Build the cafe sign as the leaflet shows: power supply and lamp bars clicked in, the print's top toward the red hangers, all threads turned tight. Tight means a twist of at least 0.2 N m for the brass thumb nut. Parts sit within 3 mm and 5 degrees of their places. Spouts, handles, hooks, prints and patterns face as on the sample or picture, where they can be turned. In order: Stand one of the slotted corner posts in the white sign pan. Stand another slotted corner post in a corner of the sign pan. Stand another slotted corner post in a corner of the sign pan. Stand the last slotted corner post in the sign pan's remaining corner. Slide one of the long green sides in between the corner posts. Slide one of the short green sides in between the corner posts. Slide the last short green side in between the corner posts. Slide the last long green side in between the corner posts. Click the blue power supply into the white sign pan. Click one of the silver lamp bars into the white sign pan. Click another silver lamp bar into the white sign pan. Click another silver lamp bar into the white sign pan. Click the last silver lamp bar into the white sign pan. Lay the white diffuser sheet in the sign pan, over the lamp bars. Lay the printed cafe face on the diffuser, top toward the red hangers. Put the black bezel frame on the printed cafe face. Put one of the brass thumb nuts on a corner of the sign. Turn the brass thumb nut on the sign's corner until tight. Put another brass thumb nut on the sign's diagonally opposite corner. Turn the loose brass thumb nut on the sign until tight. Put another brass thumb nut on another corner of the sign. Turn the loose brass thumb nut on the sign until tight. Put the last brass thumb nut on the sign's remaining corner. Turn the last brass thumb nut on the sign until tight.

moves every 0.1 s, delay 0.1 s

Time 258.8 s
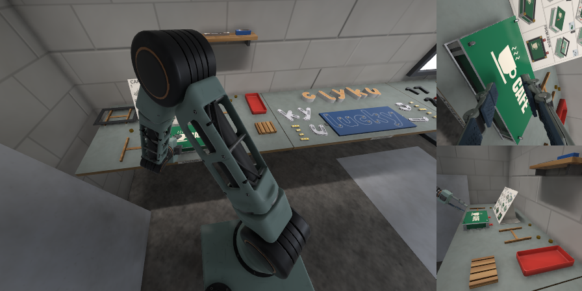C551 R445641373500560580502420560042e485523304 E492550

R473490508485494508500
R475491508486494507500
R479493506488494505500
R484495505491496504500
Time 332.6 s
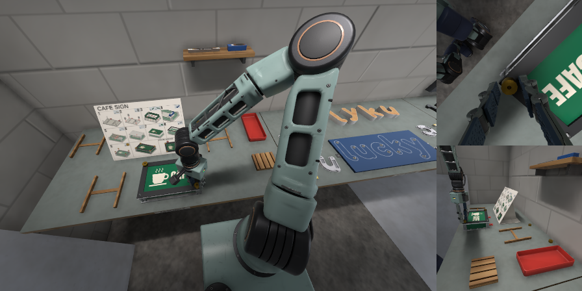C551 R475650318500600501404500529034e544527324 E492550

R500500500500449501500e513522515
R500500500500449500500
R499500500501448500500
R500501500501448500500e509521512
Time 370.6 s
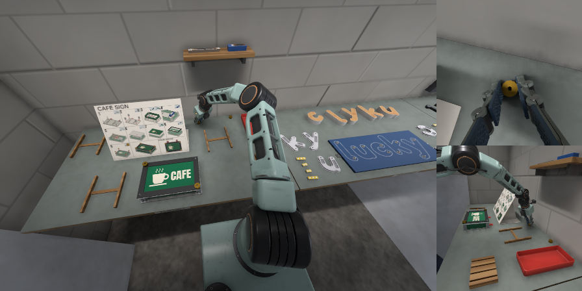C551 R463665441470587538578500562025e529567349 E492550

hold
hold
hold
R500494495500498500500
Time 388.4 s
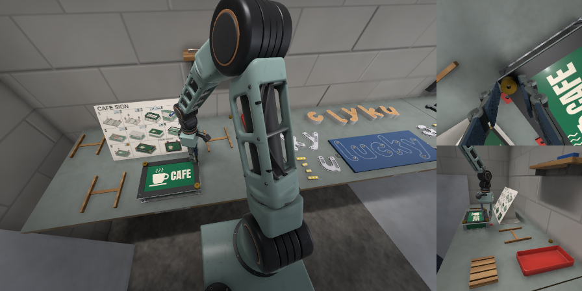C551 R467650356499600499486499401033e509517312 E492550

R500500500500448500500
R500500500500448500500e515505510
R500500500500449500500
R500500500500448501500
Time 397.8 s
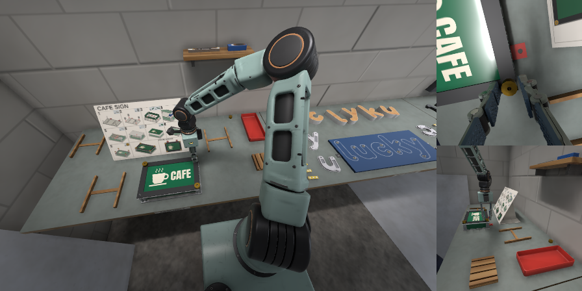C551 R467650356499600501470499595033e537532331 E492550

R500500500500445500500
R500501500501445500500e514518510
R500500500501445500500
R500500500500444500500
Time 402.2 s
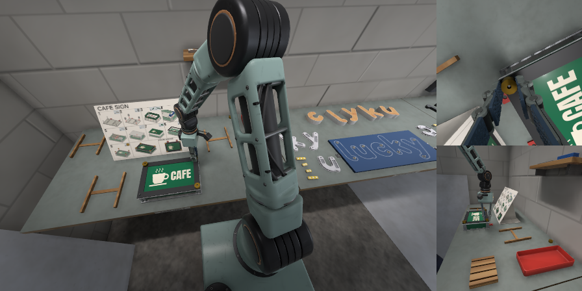C551 R468650356499600499484499401024e508517312 E492550

R500501499500533500509e484499490
R500501500500513500500
hold
hold
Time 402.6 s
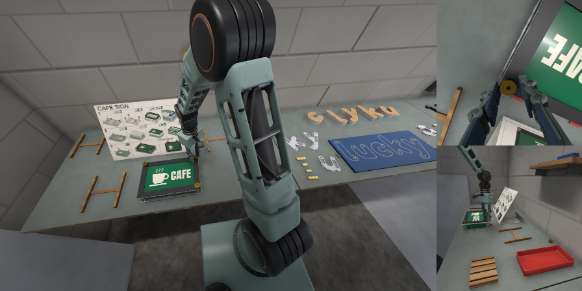C551 R467651356498600500437499422033e502516308 E492550

R500499500500500500500
hold
R500500500
hold
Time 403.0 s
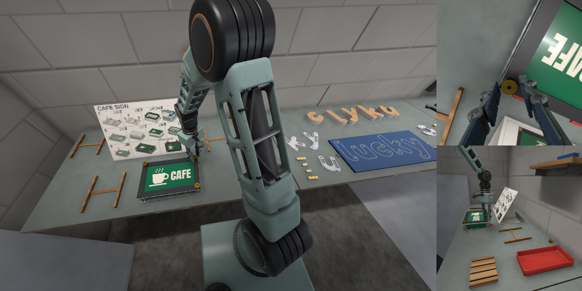C551 R468651356499600500437499423033e502516308 E492550

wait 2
R500500500500477500500
R500500500500454500500
R500500500500446500500
R500500500500445500500
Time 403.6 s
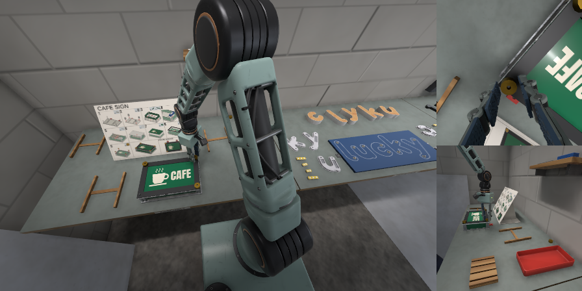C551 R468651356499600500466499406033e504516309 E492550

R500500500500445500500
R500500500500444500500
R500500500500444500500
R500500500500445500500e516504511
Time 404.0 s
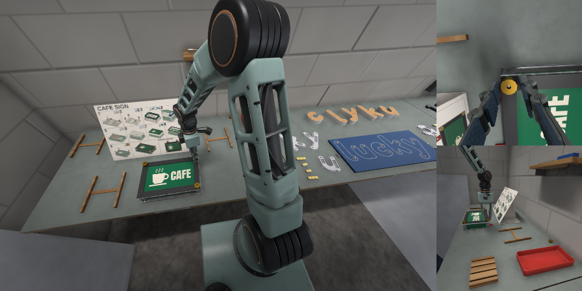C551 R467651356500600500546500411033e509517313 E492550

R500500500500444501500
R500500500500445501500
R500500500500445500500
R499500500500445500500
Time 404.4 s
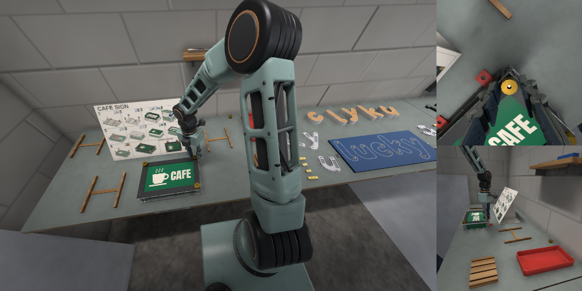C551 R468651356500600500597500475033e516519317 E492550

R499500500500445500500e517508511
R500500500500446500500
R500500500500446500500
R500500500500444500500
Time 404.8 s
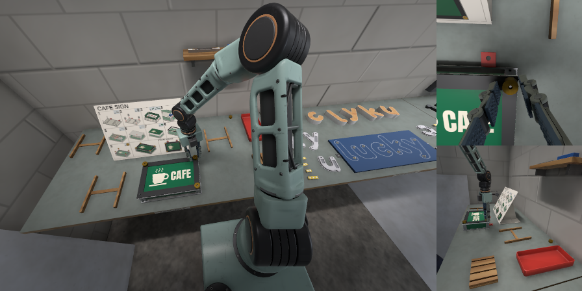C551 R467650356501600501585499553033e523522322 E492550

R500500500500444501500e519511512
R500500500500445501500
R500500500501445500500
R499500500501444500500e518514512
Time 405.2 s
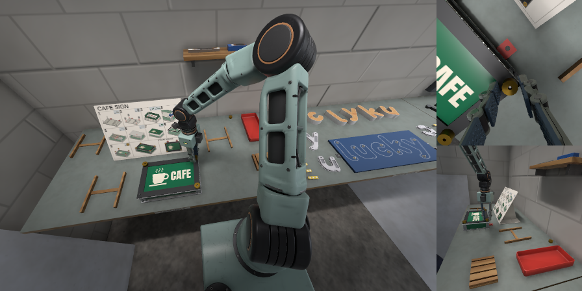C551 R467650356500600501518499598033e530526326 E492550

R500500500500445500500
R501501500500445500500
R500501500501445501500
R499500499501445501500e517518511
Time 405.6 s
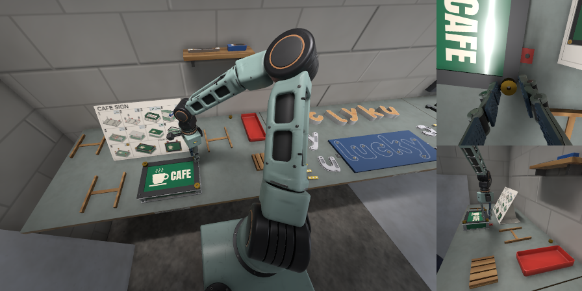C551 R468651356499600501439499579033e538533331 E492550

R500500500500445500500
R500500500500444500500
R499500500501444500500
R500500500501449500500e511518508
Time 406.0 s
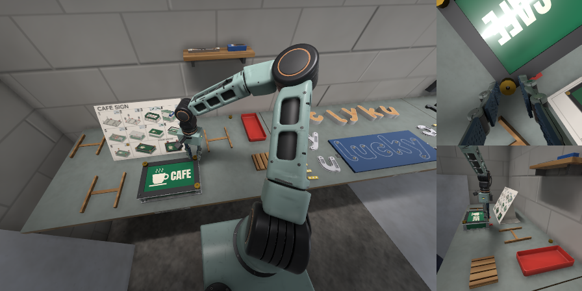C551 R468651356499600500400499509033e544540336 E492550

R500500500500467500500
hold
hold
R500500500500500500467
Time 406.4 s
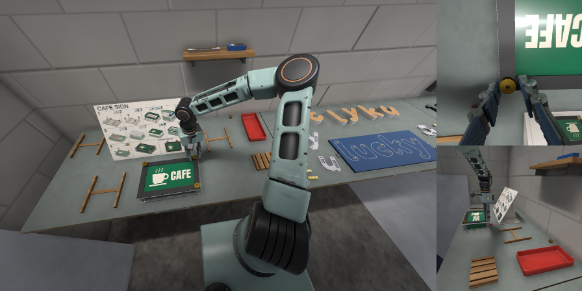C551 R467650356499600500408499460033e547545338 E492550

hold
hold
R498500499
hold
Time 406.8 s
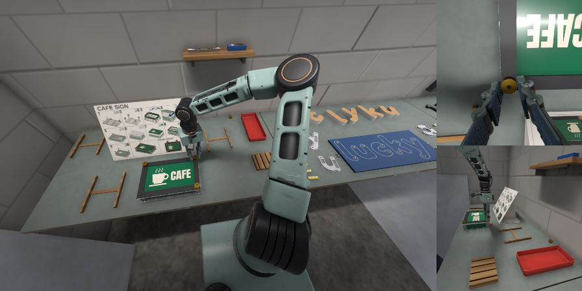C551 R468651356499600500408499460025e547545338 E492550

hold
R498500499500504501500
R498500499500522500500
R498500499500541500500
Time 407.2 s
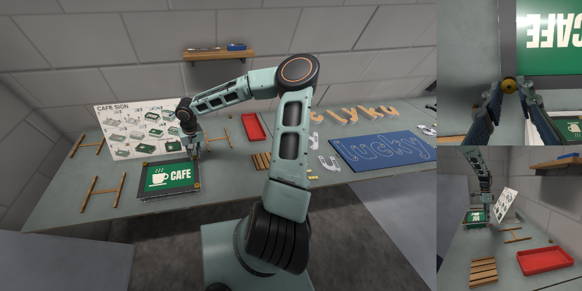C551 R468651356499600500407499462024e547545338 E492550

R498500499500551500500e489484492
R498500499499553500500
R497500499499554500500
R497500499499554500500
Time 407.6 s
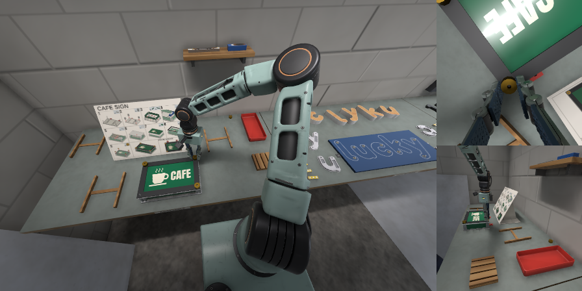C551 R468650356499600501404499528024e543538335 E492550

R497500499500553500500e485484491
R497500499500553500500
R497500499499553500500
R497501499499553500500
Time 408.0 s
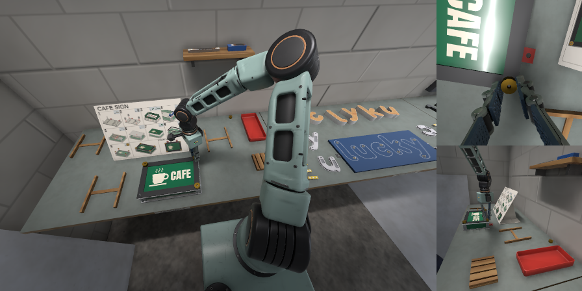C551 R468651356500600502452498588024e536531330 E492550

R497501500499553500500
R497501500499554500500e484490491
R497501500500553500500
R498501500500553500500
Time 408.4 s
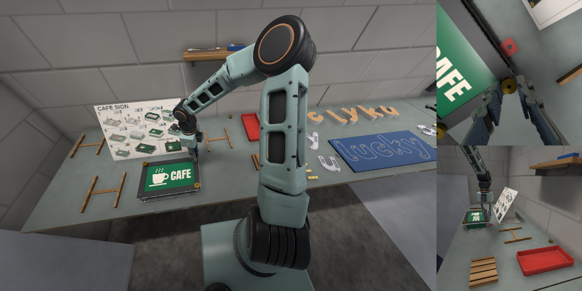C551 R468651356501600501527499596024e529526326 E492550

R498501500500553500500e485492491
R498501500500553500500
R498501500500554500500
R499501500500551500500
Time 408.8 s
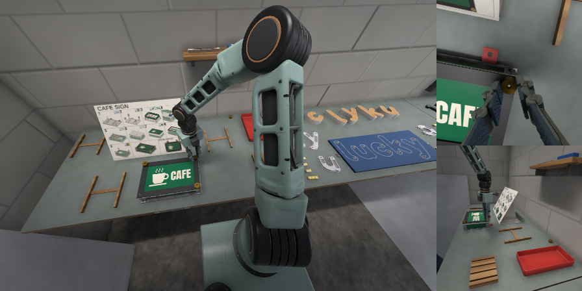C551 R468651356501600500587499550025e523522322 E492550

R499501500500532500500
R499500500500512500500
hold
hold
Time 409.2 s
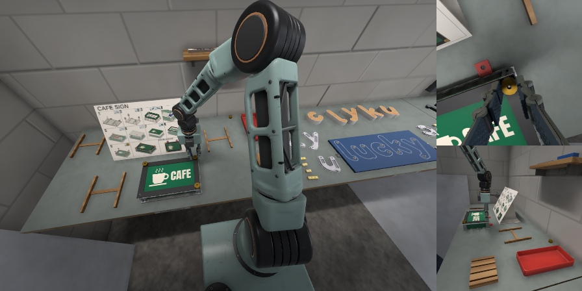C551 R468651356501600500600499506024e518520319 E492550

R499500500500502500510
R499500500500502500509
hold
hold
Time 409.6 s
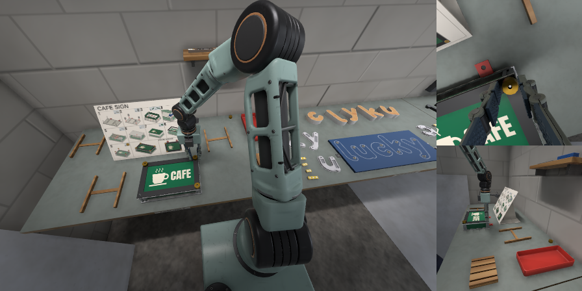C551 R467651356501600500600499504035e518520319 E492550

hold
hold
R502495503
R506490510501500500500
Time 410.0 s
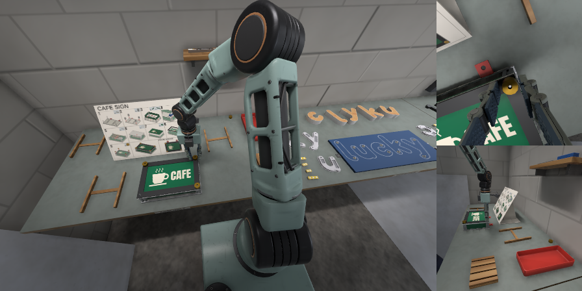C551 R468650356501600500600499504033e518520319 E492550

R513488524503500501500
R521488537505499501508e516500502
R526491546507498500500e516502504
R527495549509498500500e513503505
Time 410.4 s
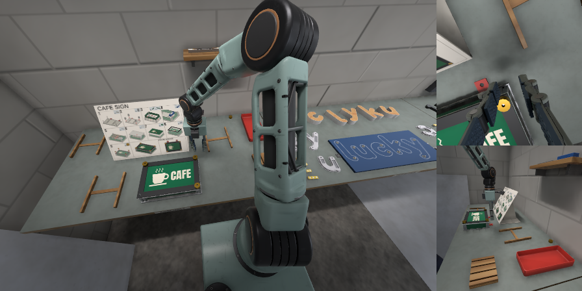C551 R474645368500600505600500505039e523519318 E492550

R527499551511498500500
R527501551511498501500
R527503551511497501500
R528505550511497501500
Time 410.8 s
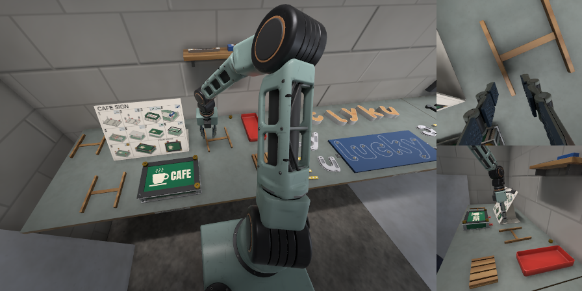C551 R486645391498598520600500508041e528522321 E492550

R527506550511498501500
R526507550510498501500
R526508551510498501500
R526508550509498501500e515522517
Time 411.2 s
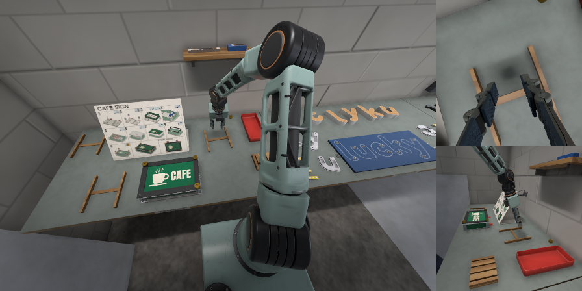C551 R497648412496594533599500512041e533527327 E492550

R526509550508499501500e517526519
R526510550507499501500
R525511551506499501500
R524511549506499500500
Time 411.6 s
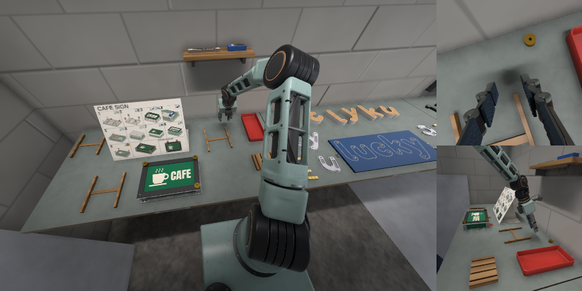C551 R508652434494590542599500514041e540539335 E492550

R523511546505499500500
R519509540
R515507530
R508505519
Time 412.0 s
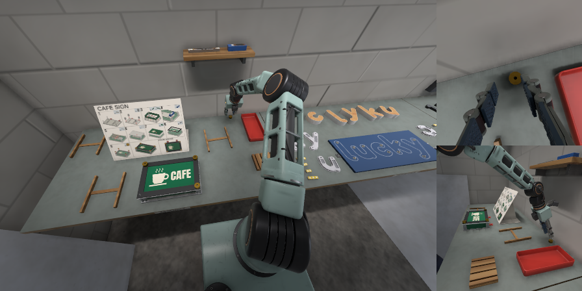C551 R518656453493588546599500515041e545555343 E492550

R503502508
hold
R499499500501500500500
hold
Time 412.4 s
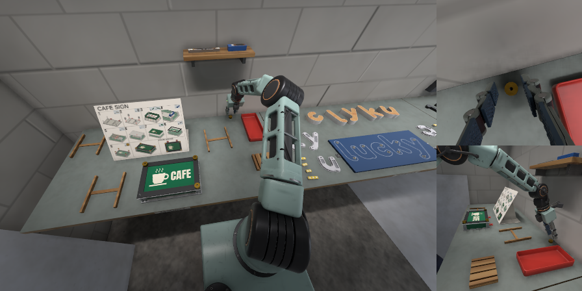C551 R519656456493588547599500515041e545560345 E492550

R500501500
R500505501501500500500
R499510501
R499515500
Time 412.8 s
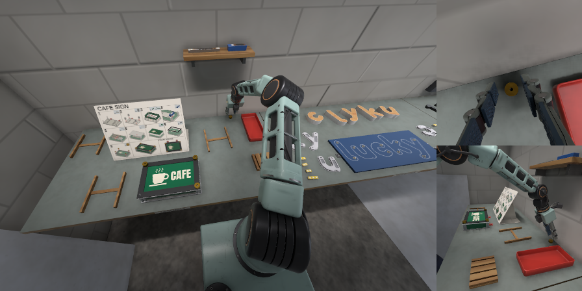C551 R519658456493588548599500515041e545560345 E492550

R500517500
R500515500
R500511500
hold
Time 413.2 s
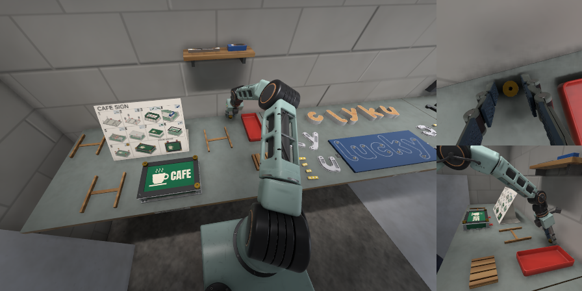C551 R519664456493588548599500515041e544564347 E492550

hold
R500500500
R500500500500500500460
hold
hold
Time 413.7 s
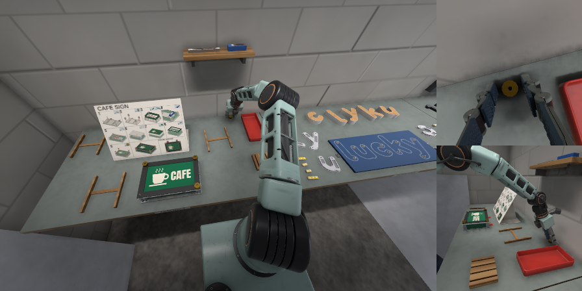C551 R519665456493588548599500515041e544565347 E492550

hold
hold
hold
hold
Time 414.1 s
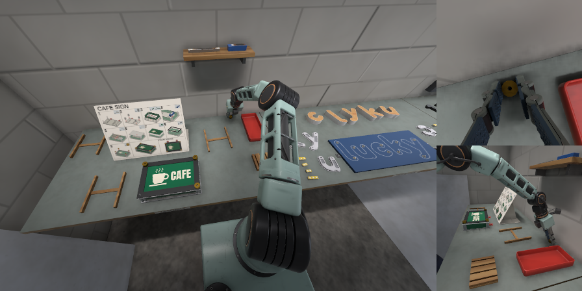C551 R519665456493588548599500515025e544565347 E492550

hold
hold
hold
R497496495500498500500
R492491489500495500500
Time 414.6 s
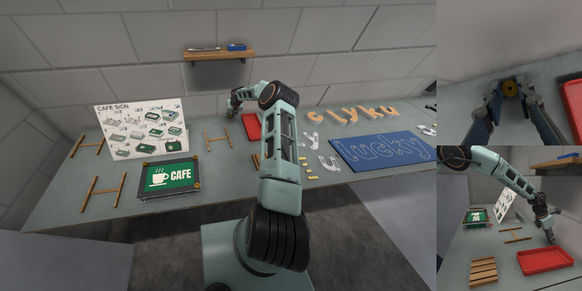C551 R519665456493588548599500515024e544565347 E492550

R483486478500491500500
R475485467500486500500e514472486
R469486459500483500500
R468488457499482501500
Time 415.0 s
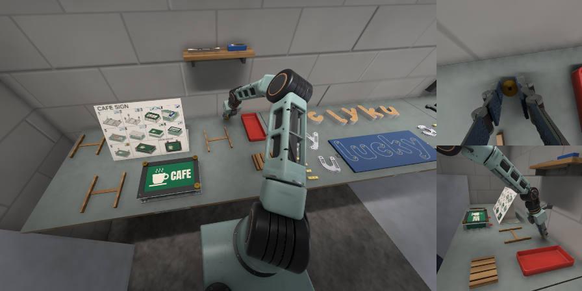C551 R511660445486587547595499531024e548555343 E492550

R466489456499481501500
R466490455499481500500
R467491455499481500500
R466492455499481500500
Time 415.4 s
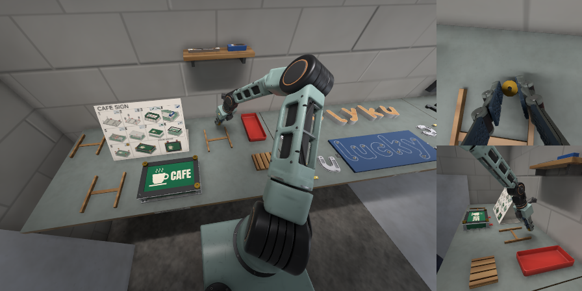C551 R497655426474587541583499555024e552544336 E492550

R466492455499481500500
R467492455499481500500
R466493455499481501500e512497493
R467493456500481501500e510499495
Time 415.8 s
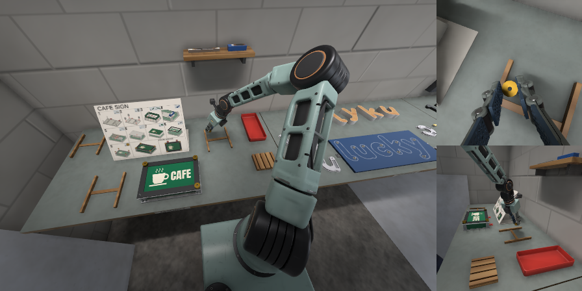C551 R483652406464588532565499576024e555539331 E492550

R467493455500481500500e507499496
R466493455500481500500e504500498
R467494455499481500500
R467495455499481500500
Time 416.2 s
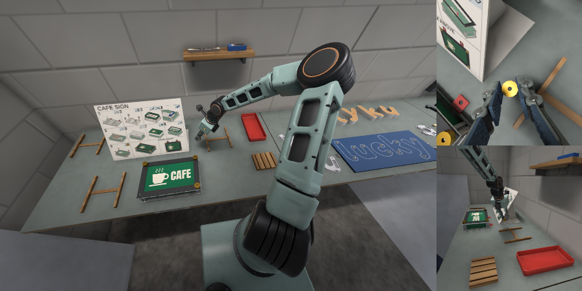C551 R469649386457588521542499591024e557537329 E492550

R467495454499481500500
R466495454500481501500
R468495455500481501500
R468495455499481500500
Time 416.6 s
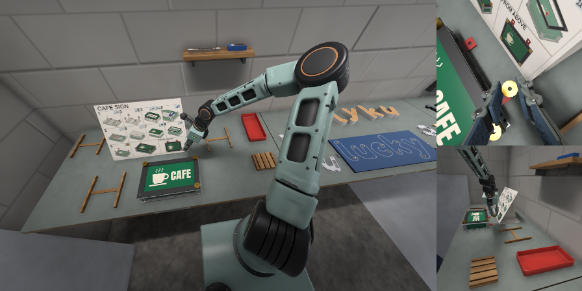C551 R455647366453588508514499599024e555537330 E492550

R467496456499482500500
R467497456500482500500
R467497454500481500500e483509512
R468496454500481500500
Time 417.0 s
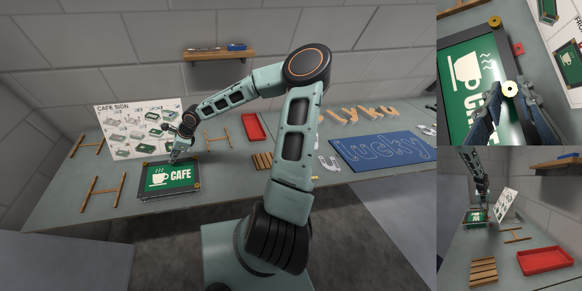C551 R441645347453588495487499599024e549539333 E492550

R468497455499481500500
R468498456499482500500
R468499455500482501500
R468501456500482501500
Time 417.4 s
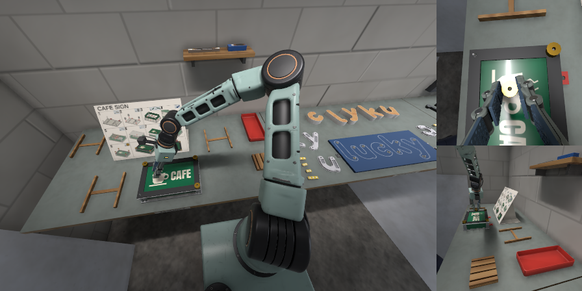C551 R427644327457588481460500592024e538543338 E492550

R470503459500483500500
R475504465500485500500
R483505475500490501500e478513505
R491506486500495501500e488511504
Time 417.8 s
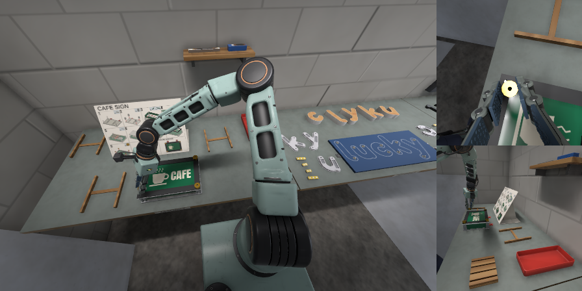C551 R415646310462588472439499579024e523548342 E492550

R496504494e495505502
Re498500500
R500500500500500500500
R501500501
